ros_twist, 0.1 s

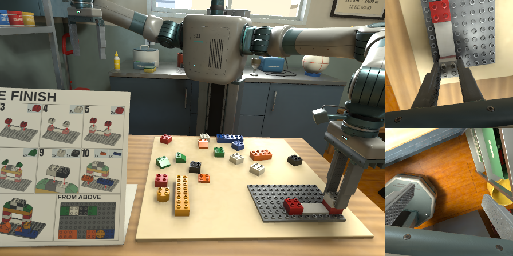R 484 -359 270, 0 0 -100, 0 -100 0, 128. L 643 555 51, 0 0 -100, -87 -50 0, 30. Base. Camera 1198 438 399, -83 -39 -39, -44 90 5

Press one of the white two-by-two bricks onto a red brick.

right_twist: {linear: {x: 0.000, y: 0.000, z: 0.000}, angular: {x: 0.00, y: 0.00, z: 0.00}}
right_gripper: {position: 0.128}
left_twist: {linear: {x: 0.000, y: 0.000, z: 0.000}, angular: {x: 0.00, y: 0.00, z: 0.00}}
left_gripper: {position: 0.018}
cmd_vel: {linear: {x: 0.000, y: 0.000}, angular: {z: 0.00}}
